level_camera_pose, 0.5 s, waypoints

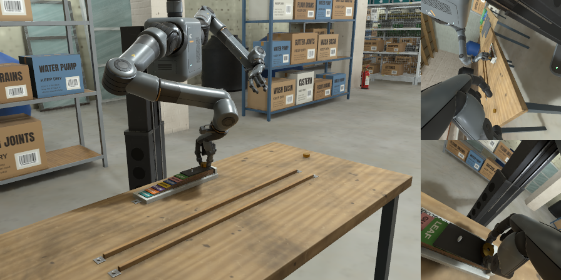R -26 466 1289, -1 100 -1, -54 0 84, 7, tips 14 31 122, 25 66 124, 6 44 65, -13 41 57. L 247 307 1859, 41 84 -35, 53 9 84, 36, tips 17 -10 113, 27 -82 114, 6 -44 74, -13 -40 66. Base. Camera 525, -1 28 96, 100 2 0
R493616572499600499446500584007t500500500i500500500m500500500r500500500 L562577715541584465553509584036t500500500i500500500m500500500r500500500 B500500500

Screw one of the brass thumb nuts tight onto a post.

R493616572500600499477501597000t509527489i498470486m500501498r500502499 L562577715541584465553509584037
